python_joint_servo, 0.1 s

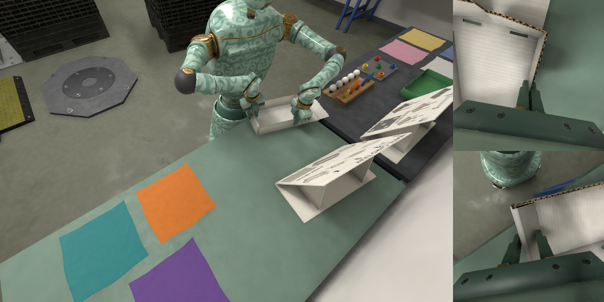R joints 116 38 -112 131 107 -76 122, 390 -106 44, 2 15 -99, 16 98 15, 30. L joints 97 21 -89 90 122 -109 5, 522 69 37, -5 1 -100, 99 -16 -5, 2. Torso joints 214. Base. Camera 1005 -571 818, -51 26 -82, 45 89 0
right.servo_j([2.023, 0.665, -1.954, 2.286, 1.875, -1.321, 2.135])
right.gripper.move(0.030)
left.servo_j([1.695, 0.368, -1.558, 1.579, 2.122, -1.908, 0.093])
left.gripper.move(0.002)
torso.move(0.214)
base.move(0.000, 0.000, 0.000)

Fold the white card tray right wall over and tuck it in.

right.servo_j([2.038, 0.621, -1.978, 2.260, 1.913, -1.359, 2.154])
right.gripper.move(0.024)
left.servo_j([1.681, 0.367, -1.561, 1.575, 2.104, -1.899, 0.088])
left.gripper.move(0.000)
